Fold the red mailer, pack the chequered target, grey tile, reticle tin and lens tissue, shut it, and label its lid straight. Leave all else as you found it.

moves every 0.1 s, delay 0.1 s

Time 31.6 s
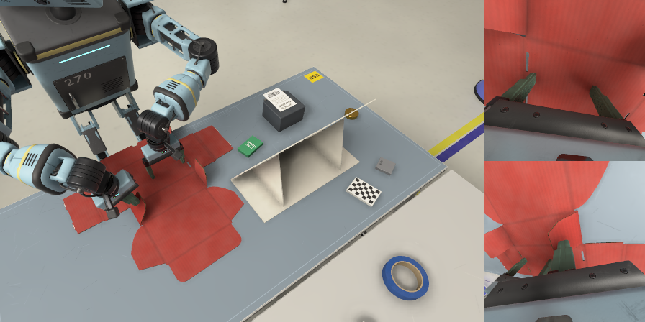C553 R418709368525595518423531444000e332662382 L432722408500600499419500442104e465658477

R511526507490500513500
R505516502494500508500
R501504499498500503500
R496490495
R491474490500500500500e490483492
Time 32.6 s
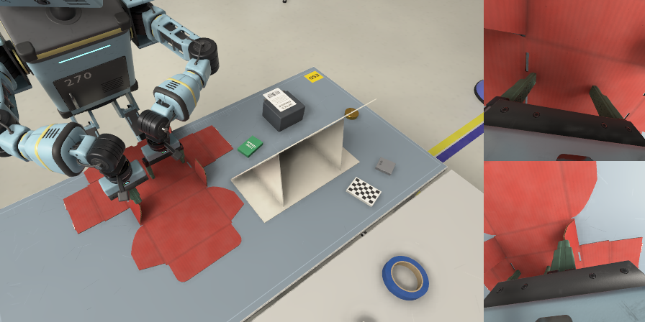C553 R420700362510599494420505441000e341652386 L432722408500600499419500442104e465658477

R504497468490500497500
R503501481494500498500
hold
hold
hold
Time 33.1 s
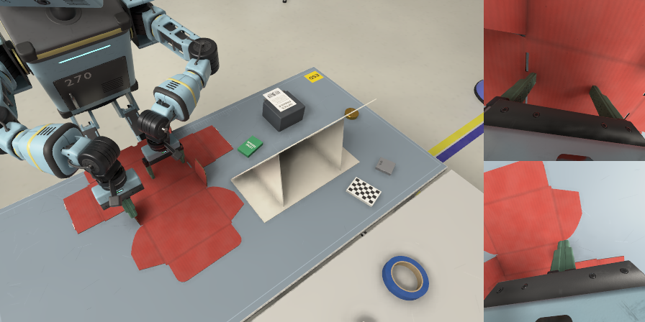C553 R420696350514597480419500441000e341650386 L432722408500600499419500442104e465658477

R501502498
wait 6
R501502499
hold
R501502498
hold
hold
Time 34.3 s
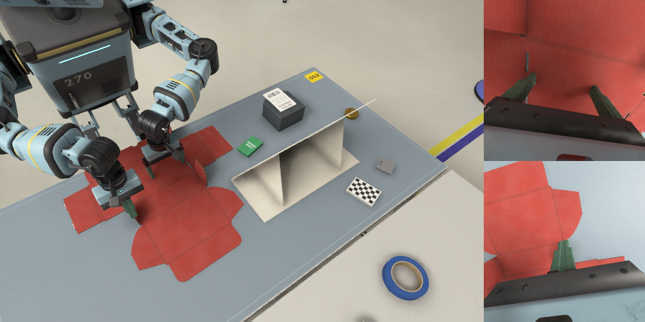C553 R421697350514597480419500441000e341650386 L432722408500600499419500442104e465658477

R500517498
R499532498e496513499
R498535499e496514498
R498527502e493511498
R494509508
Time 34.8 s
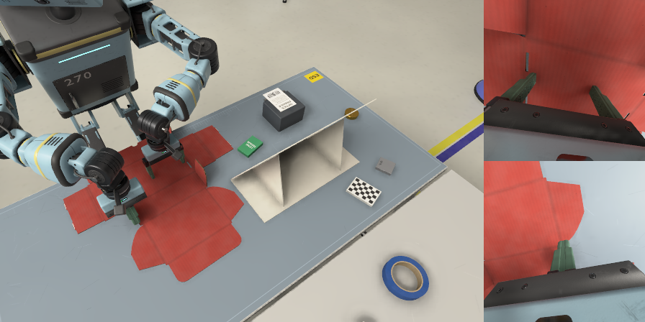C553 R420708350514597480419500441000e340655385 L432722408500600499419500442104e465658477

R490487513
R488478517
R486478520
R483484525
R483490524
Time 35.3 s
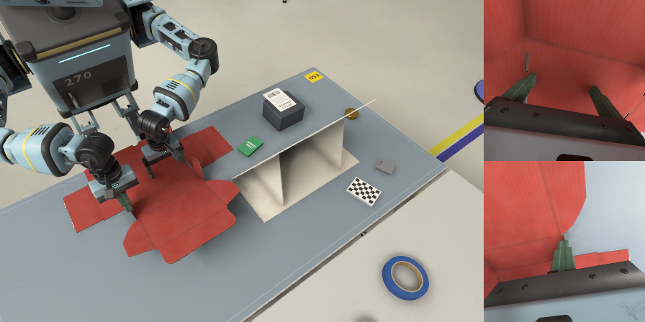C553 R415702357515597479419500441000e331652381 L432722408500600500418500442104e464658477

R494502508
R507507490502500501500
R513506483e515499505
R508502484502500501500
R486496489505500504500
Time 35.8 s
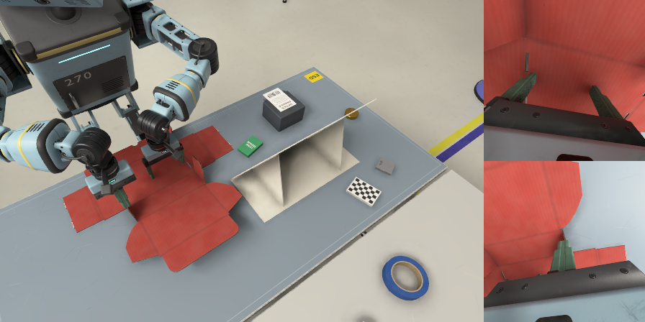C553 R413698359515597480419500441000e330651381 L432722408500600500418500442104e464658477

R463493496509500507500
R454498509508500506500
R455504523505500503500
R457508530504500502500e455502492
R458509532504500502500e458501495
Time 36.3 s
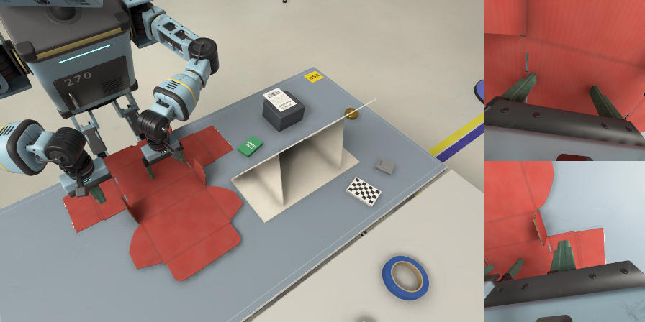C553 R393698363507599491419500441000e317651377 L432722408500600500418500442104e465658477

R460511533504500502500e461505497
R460514533504500502500e463507499
R461514534504500502500e464506501
R463515534504500502500e468506503
R466515531504500502500
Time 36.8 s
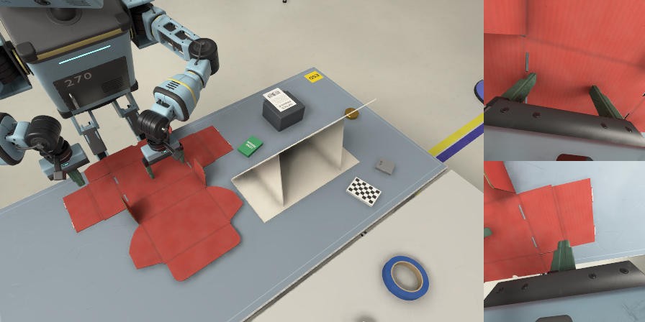C553 R373703380504600496419501441000e295653376 L432722408500600500418500442104e465658477

R471515526504500502500
R483520515
R495523504
R500515500
hold
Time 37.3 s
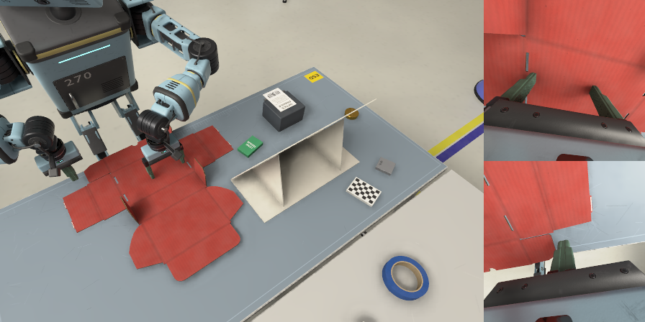C553 R360713392502600501419502441000e284657377 L432722408500600499418500442104e465658477

R501501499
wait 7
R501500498
hold
hold
hold
R502513505500501500500
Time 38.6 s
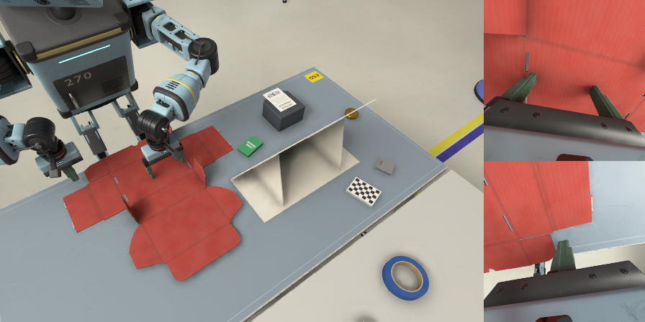C553 R360714392502600501419502441000e284658377 L432722408500600500418500442104e465658477

R504523511500503500500
R504520509
R504512504
R504506502
R505502501
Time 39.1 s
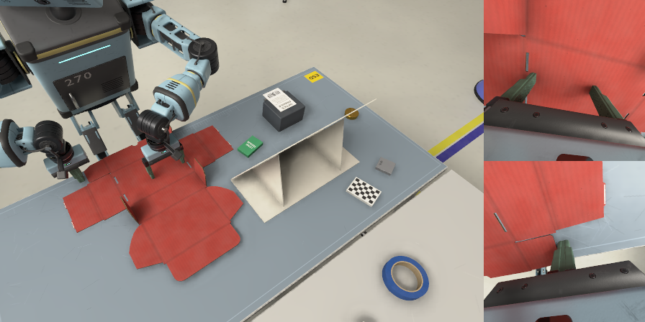C553 R361721395502600501417502444000e287662377 L432722408500600500418500442104e465658477

R505500501
R504497500
R503491499502500499500e499494500
R504486500503500497500e495491500
R506482501503500495500
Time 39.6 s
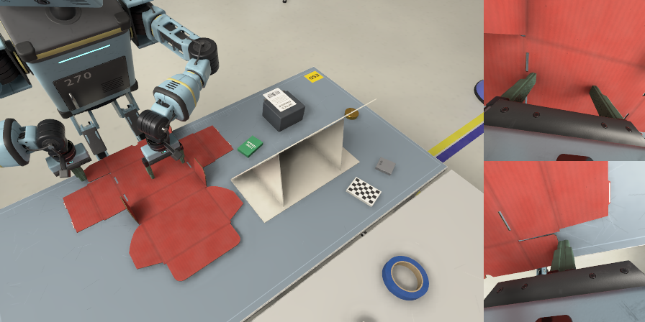C553 R363719396502600502417503444000e288661377 L432722408500600500418500442104e465658477

R508481503503500494500
R511481505504500494500
R511485505504500494500
R499498497505500493500
R487513488506500492500
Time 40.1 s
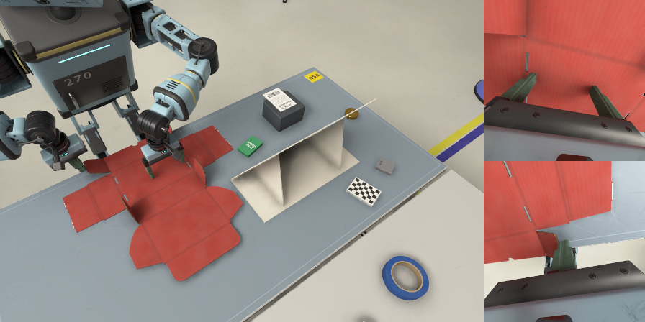C553 R366710399512599508418514444000e286658377 L432722408500600499418500442104e465658477

R485525488506500491500
R492528494506500491500
R504519502505500492500
R513505507504500494500
R518486510503500496500e510495496
